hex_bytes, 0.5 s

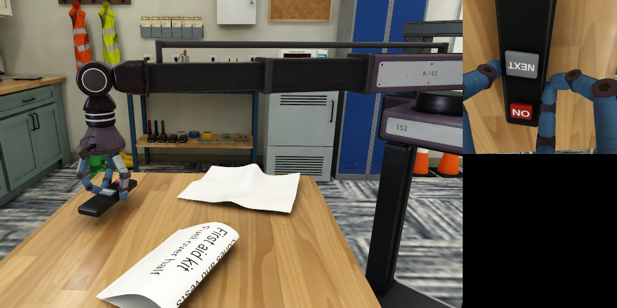R -278 318 714, 0 100 0, -80 0 59, 41, tips 0 -52 147, 19 10 142, 8 8 142. Camera 1260, 0 31 95, 100 -1 0

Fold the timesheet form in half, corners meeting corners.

800802903800800800D15800800800800800800800800800
